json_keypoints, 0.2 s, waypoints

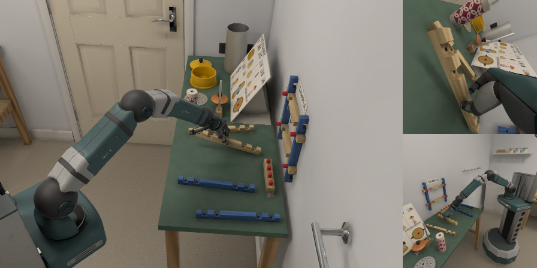R 793 25 56, 25 -38 -89, 83 55 0, 7, tips 15 32 124, 15 62 125, 7 45 63. Base. Camera -111 -741 1095, 53 54 -65, 73 -69 2
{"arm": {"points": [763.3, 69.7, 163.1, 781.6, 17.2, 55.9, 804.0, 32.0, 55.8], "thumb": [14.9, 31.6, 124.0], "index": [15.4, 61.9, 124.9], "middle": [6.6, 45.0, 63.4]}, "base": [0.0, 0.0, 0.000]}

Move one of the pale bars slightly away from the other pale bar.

{"arm": {"points": [761.0, 74.1, 140.1, 781.9, 24.1, 32.6, 798.5, 35.1, 32.5], "thumb": [16.0, 40.2, 122.3], "index": [16.5, 54.5, 123.0], "middle": [6.6, 45.0, 63.3]}}
